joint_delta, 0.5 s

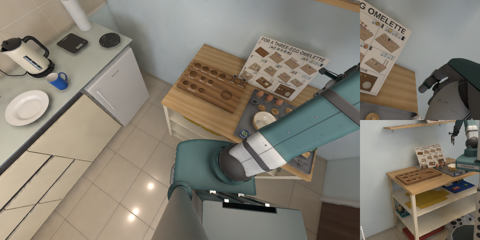R joints 52 27 102 9 1, 451 -479 1171, 6 -6 -100, 60 -79 8, 45, tips 15 5 124, 16 88 125, 6 43 74. Torso joints 795. Base. Camera -2 178 1722, 39 4 -92, 10 -100 0

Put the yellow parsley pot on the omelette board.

R602562354611494501t500501500i500500500m500500499 B500500500
